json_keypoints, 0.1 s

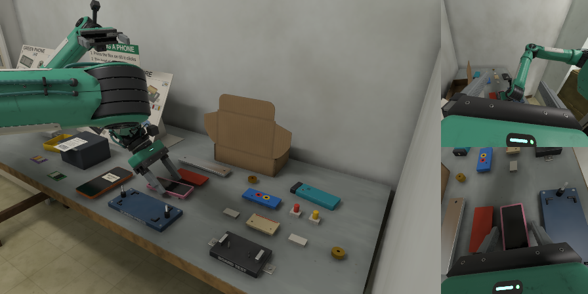R 635 -135 27, 33 -58 -74, -87 -49 0, 71. L 605 175 380, -1 -100 -8, -100 1 -2, 110. Camera 317 -842 517, 52 73 -44, 82 -57 1
{"right": {"points": [595.4, -65.1, 116.6, 674.2, -112.5, 27.1, 595.0, -157.3, 27.3]}, "left": {"points": [606.1, 294.3, 389.6, 540.3, 175.2, 379.0, 670.3, 174.1, 381.1]}}

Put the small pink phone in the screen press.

{"right": {"points": [595.4, -65.2, 116.5, 656.8, -122.3, 27.0, 612.4, -147.5, 27.1]}, "left": {"points": [606.1, 294.3, 389.7, 540.3, 175.2, 378.9, 670.3, 174.2, 381.2]}}
